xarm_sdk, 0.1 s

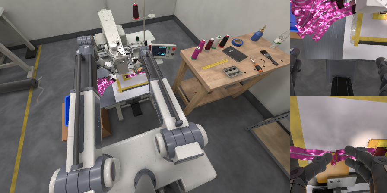R 705 -207 852, 15 14 -98, -11 99 12, 20, tips 0 -19 146, 12 18 146, -12 18 146. L 607 81 1017, 0 0 -100, 0 -100 0, 126, tips 0 75 145, 12 -74 147, -12 -74 147. Camera 25 -23 1612, 48 -17 -86, -33 -94 0
right.set_servo_cartesian([704.9, -207.5, 852.0, 172.9, 9.3, -174.7])
right.set_gripper_position(137)
right.move_thumb(0.0, -19.3, 145.6)
right.move_index(11.5, 18.1, 146.4)
right.move_middle(-11.5, 18.0, 146.2)
left.set_servo_cartesian([607.0, 80.6, 1017.1, -179.9, 0.0, 0.0])
left.set_gripper_position(850)
left.move_thumb(0.0, 75.2, 145.4)
left.move_index(11.5, -74.1, 146.5)
left.move_middle(-11.5, -74.1, 146.5)

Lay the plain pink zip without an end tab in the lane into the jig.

right.set_servo_cartesian([702.7, -207.5, 853.4, 172.6, 9.6, -174.7])
right.set_gripper_position(140)
right.move_thumb(0.0, -19.4, 146.4)
right.move_index(11.5, 18.2, 146.4)
right.move_middle(-11.5, 18.9, 146.2)
left.set_servo_cartesian([607.3, 80.6, 1016.8, -179.9, -0.1, 0.0])
